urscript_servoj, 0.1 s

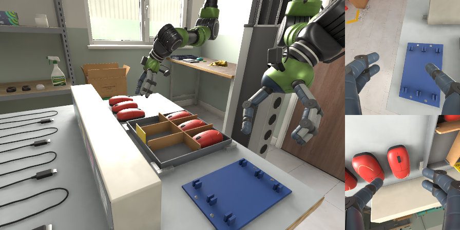R joints -27 -1 91 -39 -85 -47, 517 -92 103, 48 14 -87, 3 98 18, 67, tips 0 -43 146, 12 42 146, -12 42 146. L joints 39 -9 107 38 -88 40, 470 425 173, 58 30 -76, 10 -95 -30, 79, tips 0 49 146, 12 -48 146, -12 -48 147. Torso joints 764. Camera 791 585 333, -49 -77 -41, -85 52 4
servoj([-0.4629, -0.0245, 1.5879, -0.6722, -1.4877, -0.8228]) # right
rq_move(119) # right
set_thumb([0.000, -0.043, 0.146]) # right
set_index([0.012, 0.042, 0.146]) # right
set_middle([-0.012, 0.042, 0.146]) # right
servoj([0.6798, -0.1516, 1.8742, 0.6622, -1.5351, 0.7035]) # left
rq_move(94) # left
set_thumb([0.000, 0.049, 0.146]) # left
set_index([0.012, -0.048, 0.146]) # left
set_middle([-0.012, -0.048, 0.147]) # left
set_torso([0.764])

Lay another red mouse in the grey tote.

servoj([-0.4628, -0.0302, 1.5781, -0.7287, -1.4341, -0.8918]) # right
rq_move(118) # right
rq_move(93) # left
set_index([0.012, -0.048, 0.147]) # left
